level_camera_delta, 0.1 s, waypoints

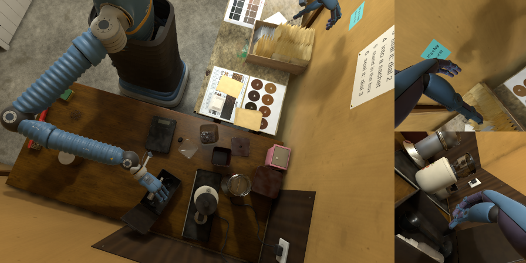R -159 1152 -48, 22 81 -55, 74 -51 -45, 15, tips 15 27 144, 23 57 142, 5 57 142, -11 57 138. L 477 824 650, 0 100 0, -96 0 28, 116, tips 15 27 139, 23 -111 142, 6 -111 142, -11 -112 137. Camera 1982, 1 97 22, 100 -1 0

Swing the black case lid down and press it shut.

R489466486501514496516t500490500i499510500m500510500r500511500 L500500500500500500500
